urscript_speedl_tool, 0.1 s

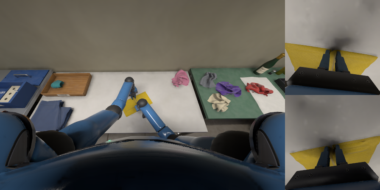R -29 845 341, -12 97 23, -88 0 -47, 22. L -90 845 457, 8 98 -15, 89 0 46, 22. Base. Head 0 60. Camera 861, 0 87 50, 100 0 0

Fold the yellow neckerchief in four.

speedl(in_tool([-0.001, -0.005, 0.001, 0.00, 0.00, 0.00]), a=5) # right
rq_move(196) # right
speedl(in_tool([0.000, 0.000, 0.000, 0.00, 0.00, 0.00]), a=5) # left
rq_move(196) # left
set_base([0.000, 0.000, 0.00])
set_head([0.00, 0.00])
